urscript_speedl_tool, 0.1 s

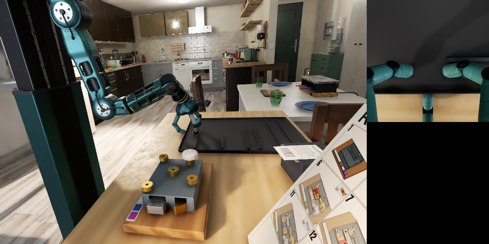R 12 345 855, 13 99 -2, -64 7 -76, 52, tips 0 -34 139, 30 17 139, -29 17 139. Base. Camera 1154, -2 33 95, 100 7 0

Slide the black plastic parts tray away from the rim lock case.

speedl(in_tool([-0.017, 0.006, -0.033, 0.00, 0.00, 0.00]), a=5)
rq_move(167)
set_thumb([0.000, 0.000, 0.000])
set_index([0.000, 0.000, 0.000])
set_middle([0.000, 0.000, 0.000])
set_base([0.000, 0.000, 0.00])
